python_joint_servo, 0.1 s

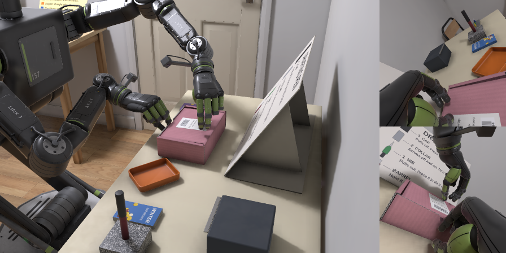R joints 55 13 -81 115 -18 -108 86, 489 2 37, 58 -3 -81, 79 -21 58, 6, tips 16 32 124, 15 62 126, 7 44 75, -10 41 65, -21 39 59. L joints 108 14 -129 66 -6 26 115, 619 -34 84, 13 -27 -95, -40 86 -30, 17, tips 16 -30 124, 24 -63 125, 6 -62 125, -10 -40 66, -22 -39 59. Torso joints 255. Base. Camera 858 -855 561, -28 82 -49, 95 31 -2
right.servo_j([0.951, 0.226, -1.408, 2.010, -0.308, -1.879, 1.501])
right.gripper.move(0.006)
right.move_thumb(0.016, 0.032, 0.124)
right.move_index(0.015, 0.062, 0.126)
right.move_middle(0.007, 0.044, 0.075)
right.move_ring(-0.010, 0.041, 0.065)
right.move_little(-0.021, 0.039, 0.059)
left.servo_j([1.888, 0.243, -2.246, 1.157, -0.101, 0.447, 2.014])
left.gripper.move(0.017)
left.move_thumb(0.016, -0.030, 0.124)
left.move_index(0.024, -0.063, 0.125)
left.move_middle(0.006, -0.062, 0.125)
left.move_ring(-0.010, -0.040, 0.066)
left.move_little(-0.022, -0.039, 0.059)
torso.move(0.255)
base.move(0.000, 0.000, 0.000)

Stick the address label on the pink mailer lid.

right.move_thumb(0.015, 0.031, 0.124)
right.move_index(0.015, 0.063, 0.126)
left.servo_j([1.858, 0.235, -2.237, 1.132, -0.103, 0.442, 1.997])
left.move_thumb(0.015, -0.031, 0.124)
left.move_little(-0.021, -0.039, 0.059)
